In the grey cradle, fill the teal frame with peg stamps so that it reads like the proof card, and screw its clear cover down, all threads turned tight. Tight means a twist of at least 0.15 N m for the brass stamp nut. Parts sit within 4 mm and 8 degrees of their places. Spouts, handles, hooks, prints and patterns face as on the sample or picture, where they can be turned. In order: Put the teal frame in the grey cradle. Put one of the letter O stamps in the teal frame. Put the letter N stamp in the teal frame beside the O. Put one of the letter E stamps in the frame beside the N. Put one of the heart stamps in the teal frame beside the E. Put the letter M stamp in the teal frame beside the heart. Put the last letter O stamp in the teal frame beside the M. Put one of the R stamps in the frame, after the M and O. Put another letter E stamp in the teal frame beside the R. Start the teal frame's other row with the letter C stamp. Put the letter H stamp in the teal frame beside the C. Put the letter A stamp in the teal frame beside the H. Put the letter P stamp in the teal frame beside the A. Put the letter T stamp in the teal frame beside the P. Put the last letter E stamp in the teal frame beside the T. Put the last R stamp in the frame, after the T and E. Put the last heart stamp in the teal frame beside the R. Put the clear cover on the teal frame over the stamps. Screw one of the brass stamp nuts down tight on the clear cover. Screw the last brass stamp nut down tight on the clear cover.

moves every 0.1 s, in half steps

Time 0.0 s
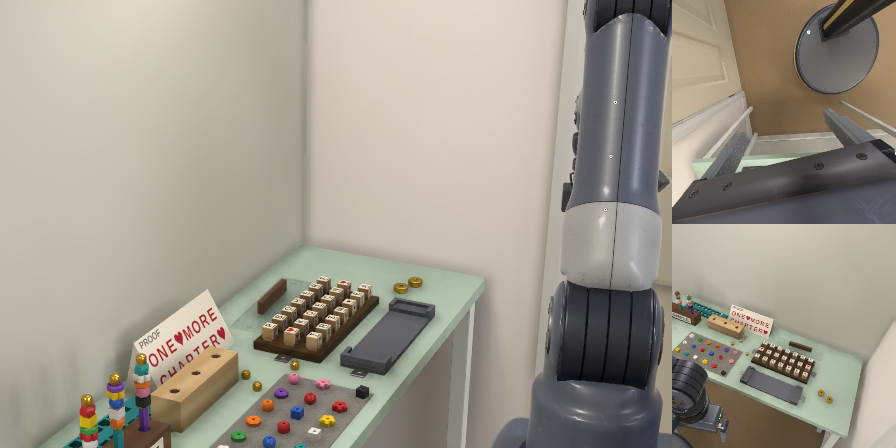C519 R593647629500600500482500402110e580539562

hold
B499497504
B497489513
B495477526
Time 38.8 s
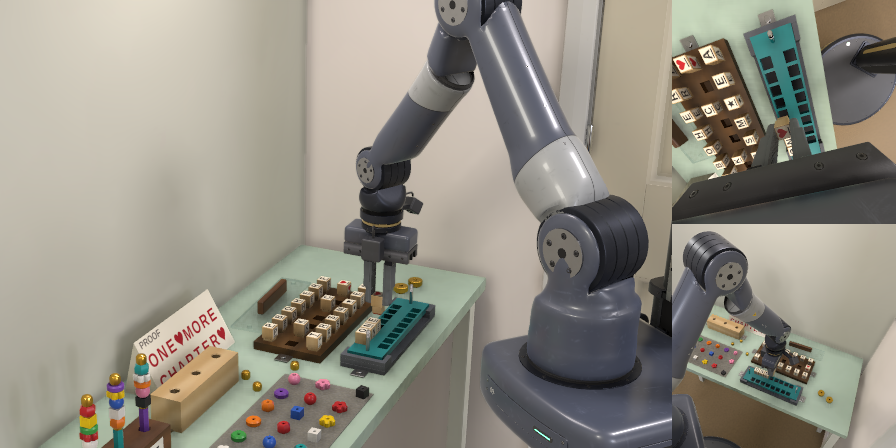C519 R520683676500600500592500461019e548554640

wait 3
R498500498
hold
R500500500
hold
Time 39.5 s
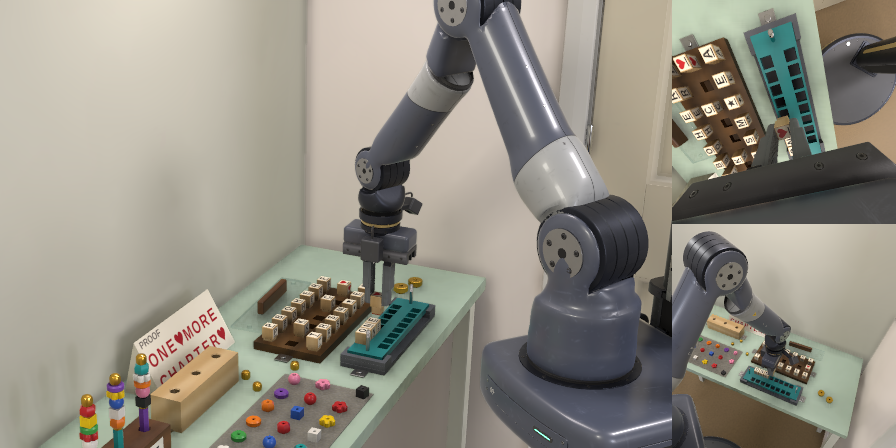C519 R519683676500600500592500461019e548554640

hold
R500518498
R500534500
R500534500
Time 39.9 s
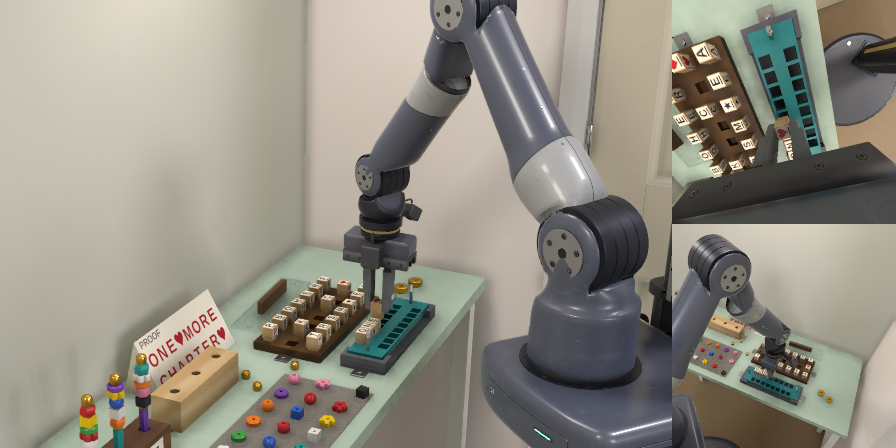C519 R519687676501600500592499461019e546556642

R502526500
R502522498
R500520498
R500512498
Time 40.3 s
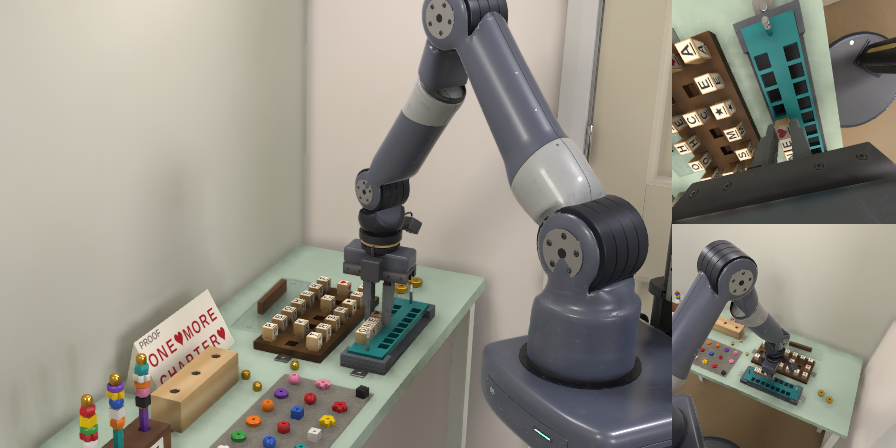C519 R519692676501600500592500461019e544560645

R500504500
hold
hold
R500500498500500500510
R500500498500500500508
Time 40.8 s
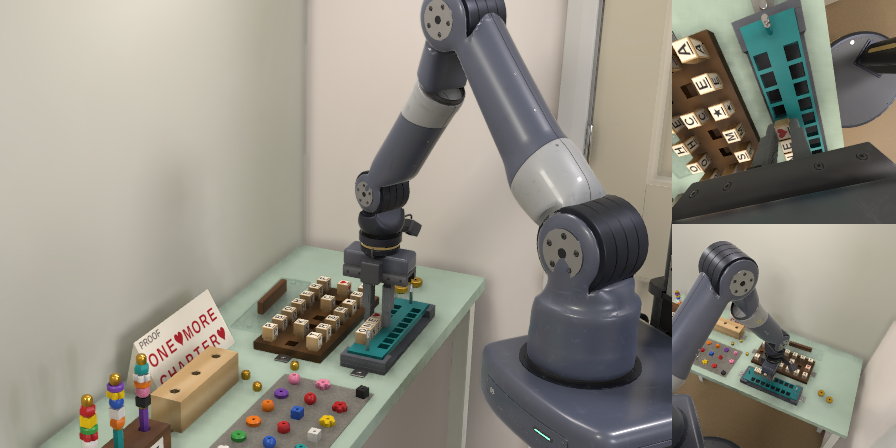C519 R519693676500600500592500461022e544560645

hold
hold
R500486500
R500460500
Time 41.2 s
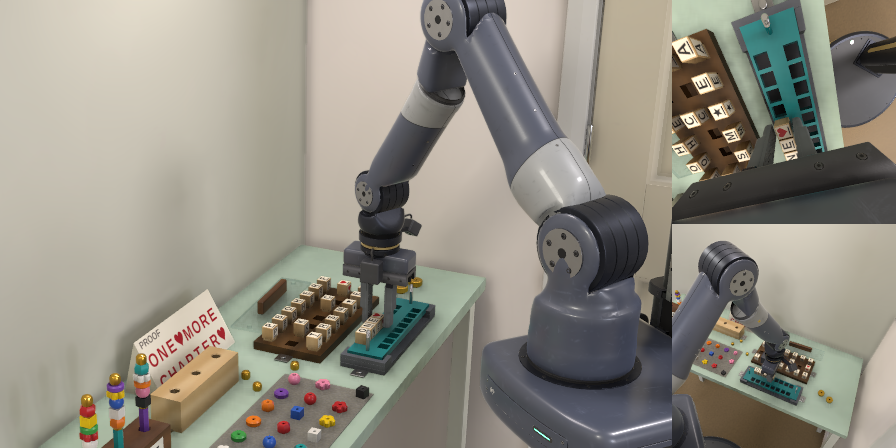C519 R519692676500600500592500461027e544559644

R491454505
R472470515
R455488526
R449500531
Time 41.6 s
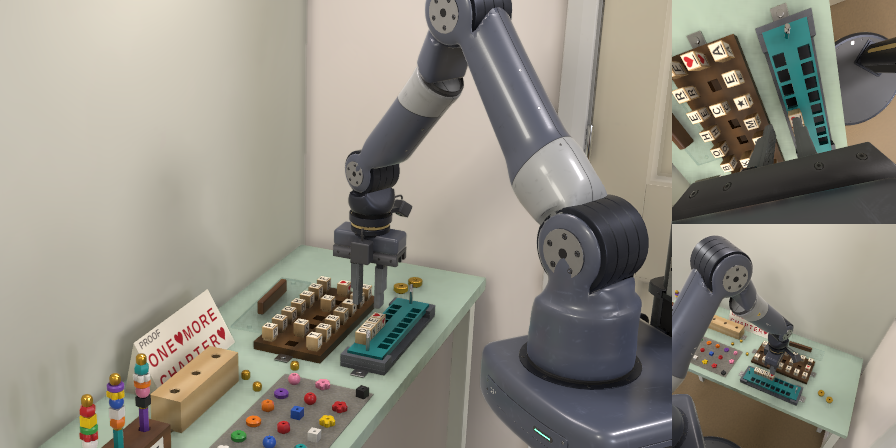C519 R514685679500600500592500461027e544558642

R449510531
R453516525
R468524517
R487534507
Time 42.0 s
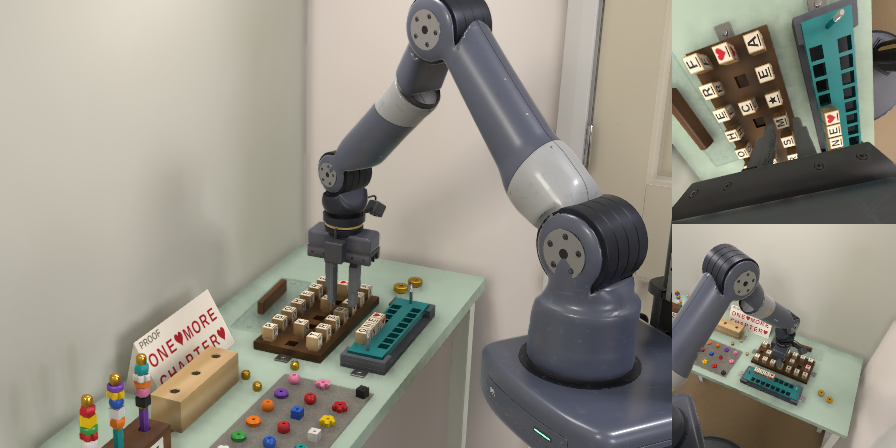C519 R504688685501600500592499461027e539564646

R498536500
R502524498
R502512500
hold
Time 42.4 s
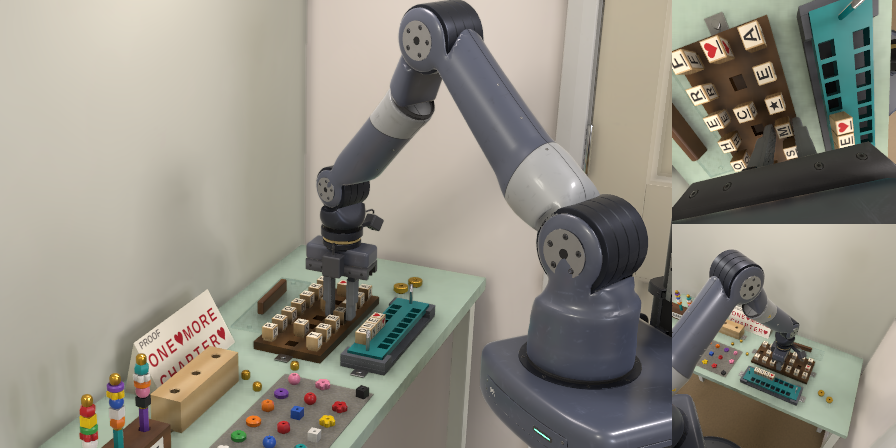C519 R504694685501600500592499461027e537568648

R500500498
hold
hold
R500498500500500500473
hold
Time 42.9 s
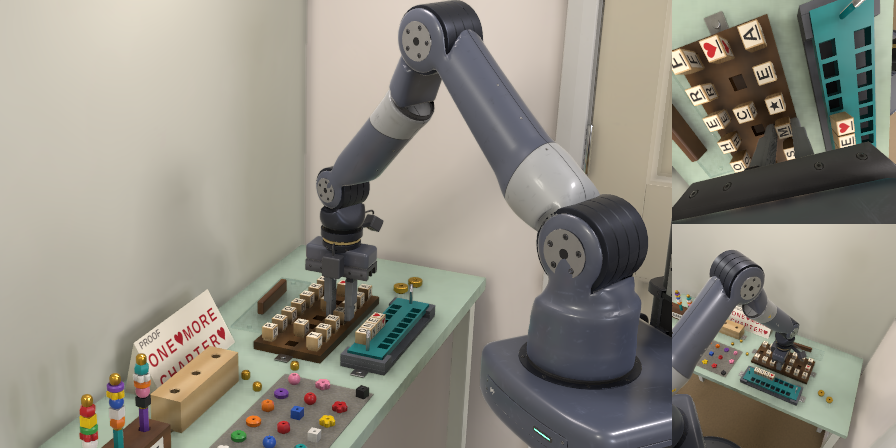C519 R504694685501600500592499461020e537568648

R502500498
R502500498
R502492498
R500476500
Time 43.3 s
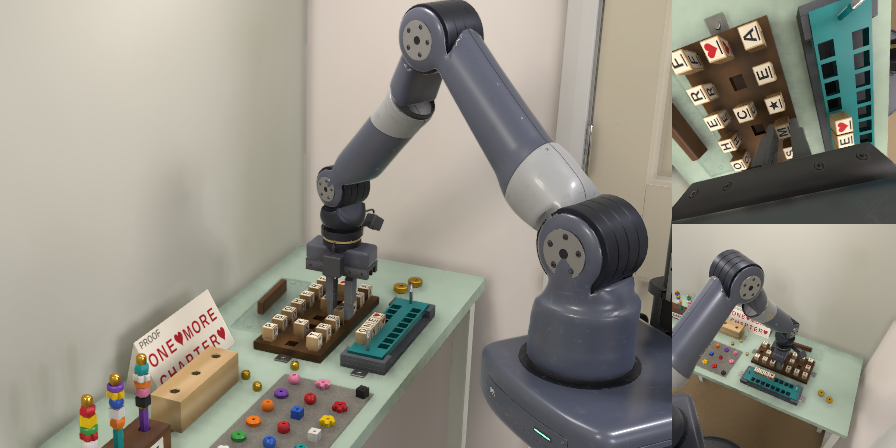C519 R504693685501600500592499461019e537568648

R502460498
R508448497
R523450494
R539464490
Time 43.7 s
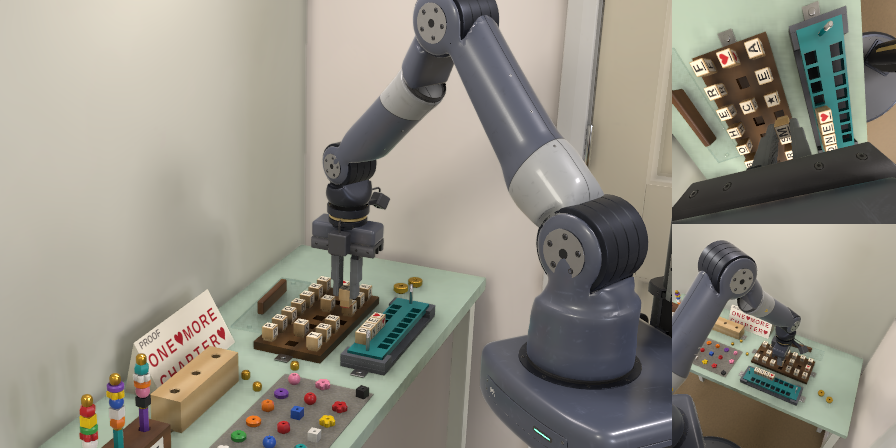C519 R507683684500600500592500461019e541561644

R552482485
R560492484
R556500486
R541506490
